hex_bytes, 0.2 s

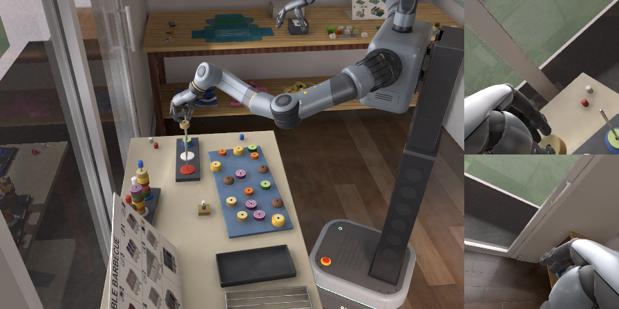R 254 728 1924, 0 100 0, -89 0 46, 96, tips 17 -13 122, 29 106 123, 6 107 125, -18 107 121. L -196 915 1474, 0 100 0, 100 0 -1, 13, tips 17 -31 123, 25 -61 125, 6 -61 124, -13 -40 66. Base. Camera 1121, -1 60 80, 100 1 0

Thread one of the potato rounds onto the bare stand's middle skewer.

800800800800800800000800800800800800800800800800800800800802800845800800800E1D8037FD80A7FF7E38038007F67FD8047FA801800800800
